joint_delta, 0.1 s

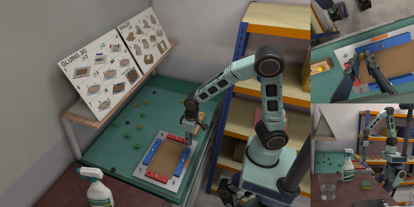R joints -25 11 -21 129 6 40 3, 380 32 113, 0 -1 -100, 6 100 -1, 16. Torso joints 366. Base. Camera 186 829 1010, 34 -71 -62, -91 -41 -3

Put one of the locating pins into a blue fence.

R499507506501511490499484 B500500500
